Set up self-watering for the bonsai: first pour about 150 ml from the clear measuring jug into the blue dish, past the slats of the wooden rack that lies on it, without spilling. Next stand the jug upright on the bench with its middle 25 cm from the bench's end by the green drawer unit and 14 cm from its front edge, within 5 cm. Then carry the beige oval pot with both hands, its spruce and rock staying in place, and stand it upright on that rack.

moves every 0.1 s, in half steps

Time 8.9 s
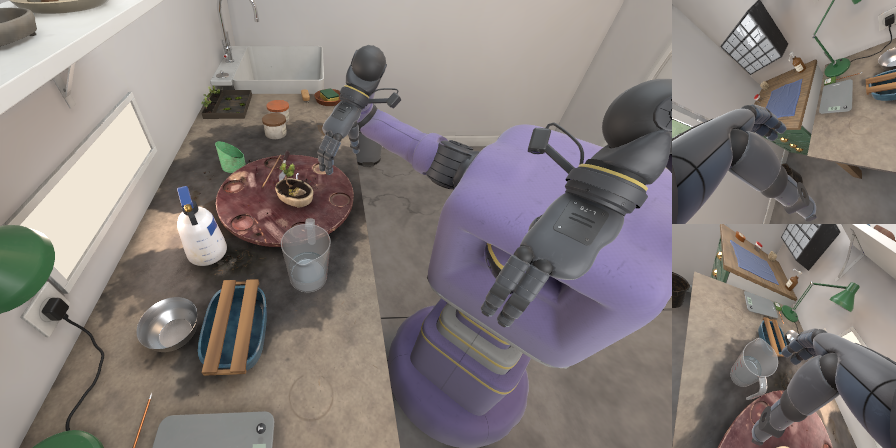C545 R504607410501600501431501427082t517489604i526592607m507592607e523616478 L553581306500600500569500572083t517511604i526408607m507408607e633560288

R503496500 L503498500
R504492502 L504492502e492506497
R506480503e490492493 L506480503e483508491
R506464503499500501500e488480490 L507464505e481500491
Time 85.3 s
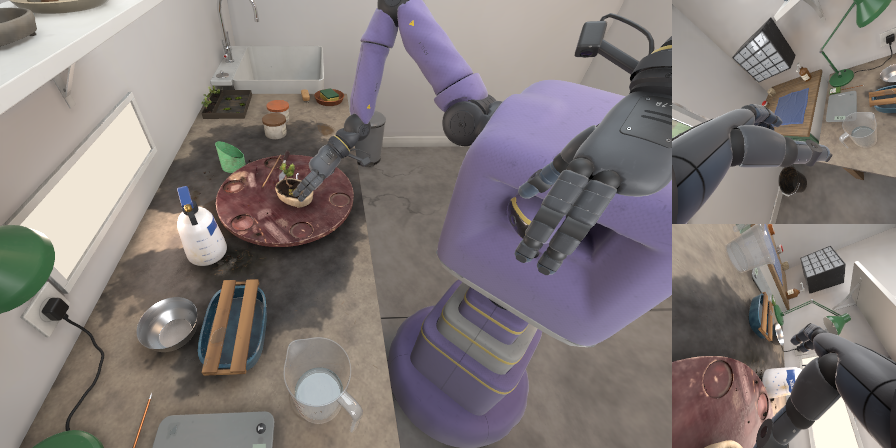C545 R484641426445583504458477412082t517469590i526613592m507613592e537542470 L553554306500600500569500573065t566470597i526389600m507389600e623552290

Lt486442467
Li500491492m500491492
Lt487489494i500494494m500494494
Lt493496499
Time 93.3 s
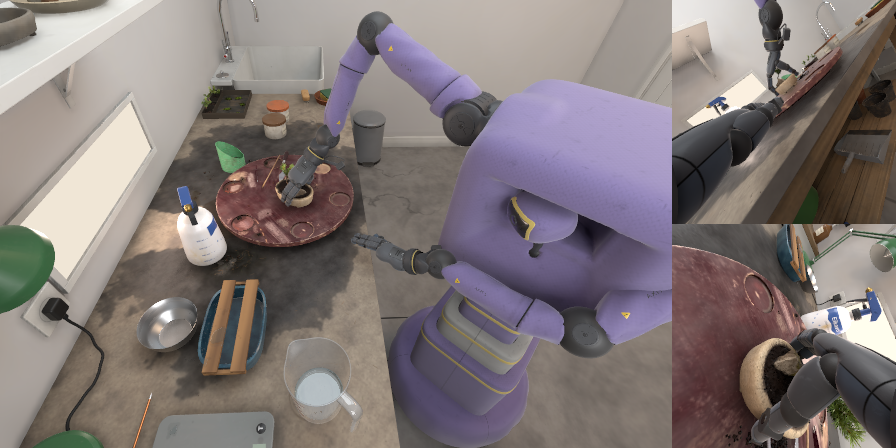C545 R472668454471593524439502421082t517488604i526594605m507594605e526559474 L531681397464590525577544453027t552412564i526369584m507369584e617643322

hold
Rt496533503i501473501m501486502
hold
hold
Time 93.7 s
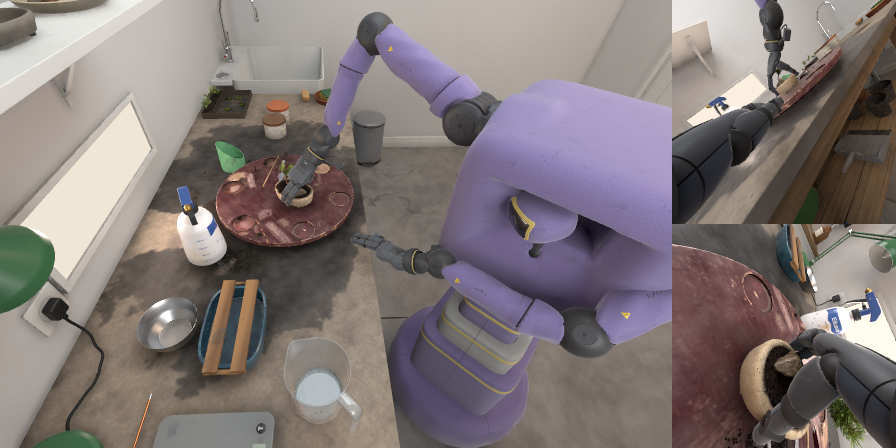C545 R472668453471593524439501421082t515488603i526593605m507593605e526560474 L531681397464590525577544453027t552412564i526369584m507369584e617643322

hold
hold
hold
Rt499533503i501473501m501486502
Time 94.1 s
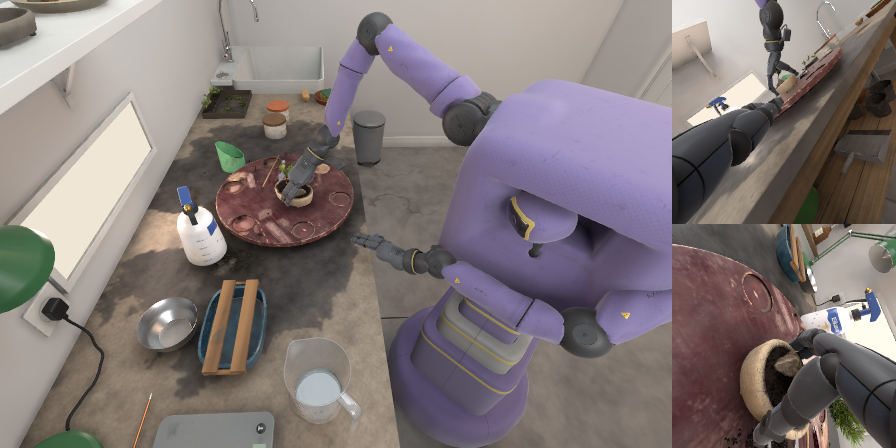C545 R471668453471593523439501421082t515488603i526593605m507593605e526560474 L531681397464590525577544453027t552412564i526369584m507369584e617643322

hold
hold
hold
hold
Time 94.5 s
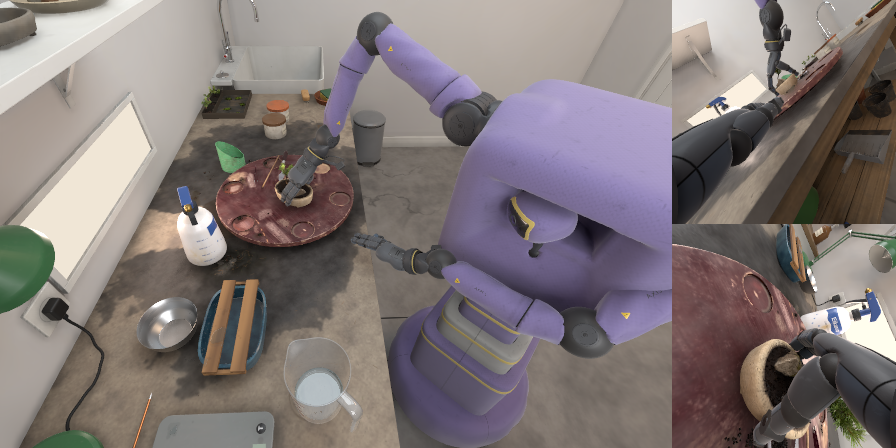C545 R471668453471593523439501420082t515488604i526594605m507594605e526560474 L531681397464590525577544453027t552412564i526369584m507369584e617643322

hold
hold
hold
Rt500532503
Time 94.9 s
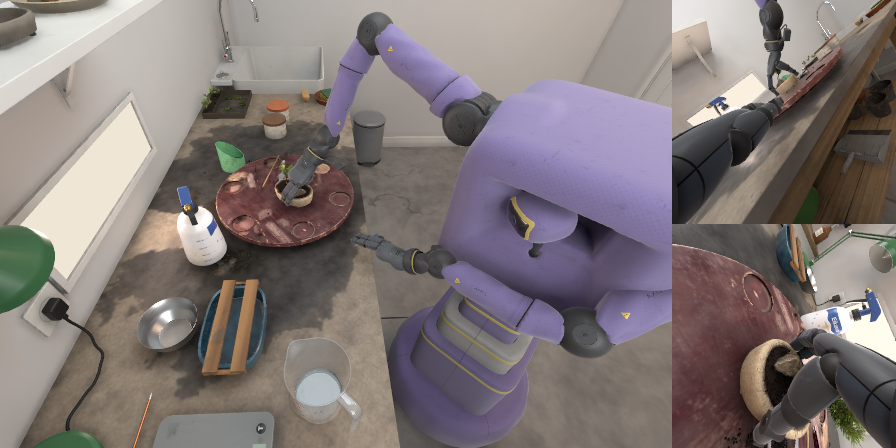C545 R471668453471593524439501420082t515488604i526594605m507594605e526560474 L531681397464590525577544453027t552412564i526369584m507369584e617643322

hold
hold
hold
hold
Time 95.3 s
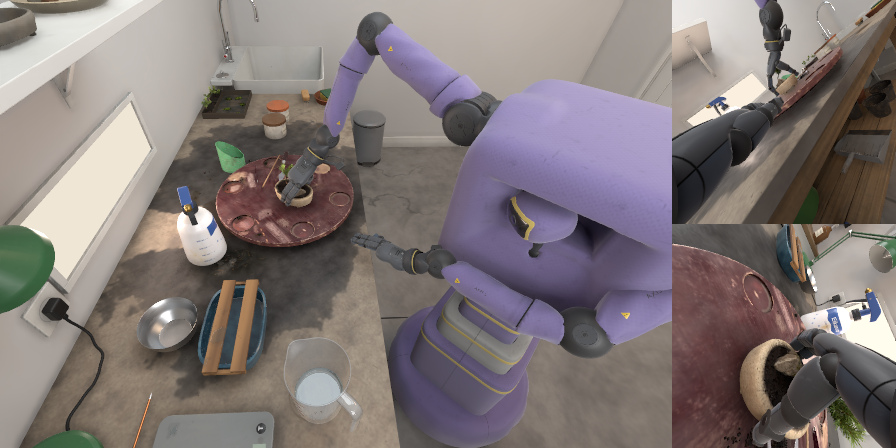C545 R471668453471593524439501420082t516488604i526594605m507594605e526560474 L531681397464590525577544453027t552412564i526369584m507369584e617643322

hold
hold
hold
hold
